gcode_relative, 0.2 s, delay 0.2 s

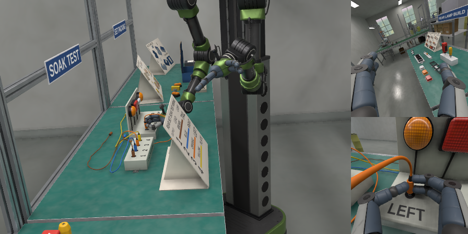R 361 -274 866, 80 -57 -18, -55 -82 13, 4, tips 0 -9 126, 12 12 131, -12 12 131. L 571 464 1253, 81 58 -7, 50 -75 -43, 126, tips 0 75 145, 12 -74 147, -12 -74 147. Base. Camera 1475 1314 1556, -61 -73 -32, -75 66 -9

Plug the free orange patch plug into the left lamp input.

T1 G91 G1 X-0.3 Y1.0 Z-5.7 A0.0 B0.0 C0.0 S0.0
T1 M100 (thumb) 0.0 4.5 -3.5
T1 M100 (index) 0.0 -3.9 -3.0
T1 M100 (middle) 0.0 -3.5 -2.5
T2 G91 G1 X-0.4 Y0.2 Z0.1
